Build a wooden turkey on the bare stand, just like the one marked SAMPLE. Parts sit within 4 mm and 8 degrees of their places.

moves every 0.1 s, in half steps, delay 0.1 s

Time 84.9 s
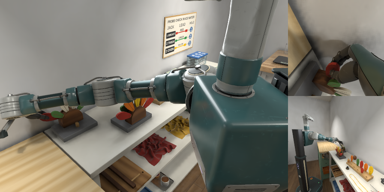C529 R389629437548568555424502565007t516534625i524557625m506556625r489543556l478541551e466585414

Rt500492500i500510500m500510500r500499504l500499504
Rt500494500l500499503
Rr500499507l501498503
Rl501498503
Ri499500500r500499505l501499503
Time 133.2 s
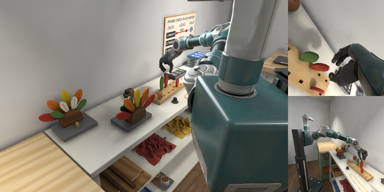C529 R537618551521594528417502556026t515526625i524567625m507567626r490540566l478539560e582545455

R494498495
hold
R497498497
hold
Rt500501500m500499500
R497504497t500506500i500496500m500494500
R497510497
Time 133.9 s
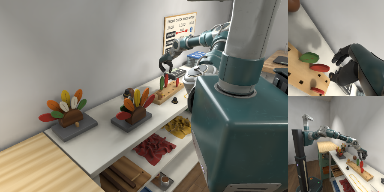C529 R536619551521594528417502556025t515527625i524567625m507567626r490540566l478539560e582545455

R497524497t500505500i500496501m500494500
R499538497t500505500i500496501m500494500
R497544497498500499500t500505500i500495500m500494500
R497540497t500505500i500493500m500494500
R498528495t500505500i500493500m500494500
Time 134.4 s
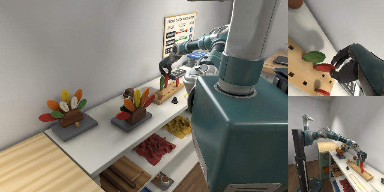C529 R536627551521594527417503556008t515535625i524560626m507557626r490540566l478539560e581549457

R500514496t500500499i500493499m500499499
Rt500504499i499497499m499498499
Rt501510497i499498499m499496498r500500499l501500498
Rt502515495i499497498m499494497r500500497
Ri499495498l501500497
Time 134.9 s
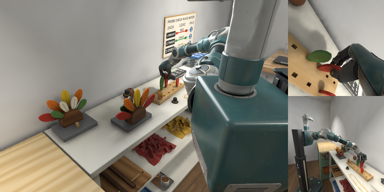C529 R536630550521594527417503556004t515536625i524556626m506555626r490540565l479539559e580550457

R497494497m500493497r500500497
R497488497t501512496i498493498r500500497l501500497
R498472495
R498454495r500500497l500500498
R498432495l500500498e497472497
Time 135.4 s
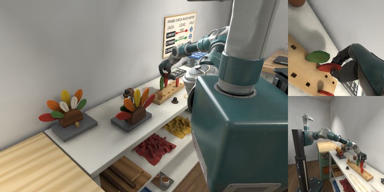C529 R536628550521594527417503556003t515537624i524556626m507555626r490540561l479539555e581549457

R493410492498500499500r500501497l500500498
R489392491497500501500
R485380489497500503500i499494497r500501498l500501498
R473390481493502506500
R453414468489502510500
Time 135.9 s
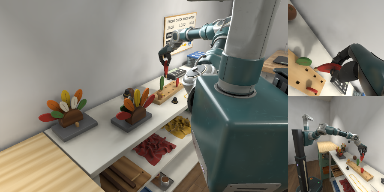C529 R534601549520595525417503556003t515537624i524556626m507554626r490541557l479540552e582536452

R427452452482502516500i499494498r500501499l500501499e484482502
R406484440478502521500e480490506
R394504432474504523500
R392508429474504523500r499502499l500501500
R393508427474504523500
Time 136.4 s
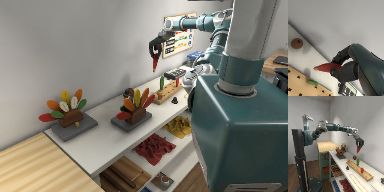C529 R515593537507599510418500558003t515537624i524556626m507555626r490542556l478541551e579533453

R393508427474502523500
R393516427474502523500
R395524431474504523500e470522522
R399538432476504524500e467528525
R403550434476502524500e467536525
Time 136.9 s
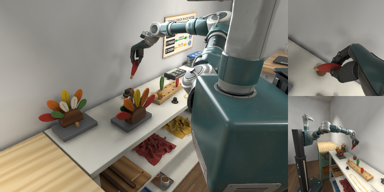C529 R484598516484598485421497561003t515537624i524556626m507555626r490543556l478542551e572536457

R404560435477502522500e461546528
R406564436478504521500
R404562435478504521500
R404558435477504522500
R403554434477504522500
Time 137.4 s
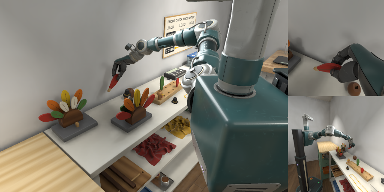C529 R458613499466588466423495564003t515537624i524556626m507555626r490543556l478542551e561548464

R403550432477502522500
R413544436480502520500
R426534445484502515500
R448524459490502508500
R472512474496502505500
